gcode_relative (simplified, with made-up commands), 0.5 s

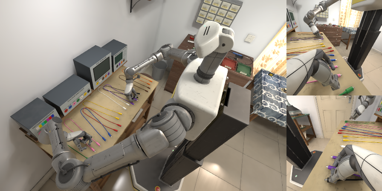R 425 -184 763, -55 -13 -83, 1 99 -16, 0, tips 18 40 122, 19 61 123, 7 47 77, -11 44 69. L 461 333 806, -63 8 -77, 10 99 2, 6, tips 17 -35 122, 18 -67 124, 7 -47 80, -11 -43 72. Base. Camera 97 532 1744, 22 -61 -76, -87 -48 13

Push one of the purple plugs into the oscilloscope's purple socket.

T1 G91 G1 X39.1 Y-33.9 Z71.0 A0.4 B-5.0 C-39.9 S0.1
T1 M100 (thumb) 1.1 0.3 -0.3
T1 M100 (index) 0.2 1.6 0.5
T1 M100 (middle) 0.2 0.2 -4.9
T1 M100 (ring) 0.0 1.1 -5.3
T2 G91 G1 X-0.5 Y-1.3 Z-13.6 A0.0 B-0.1 C-0.7 S6.3
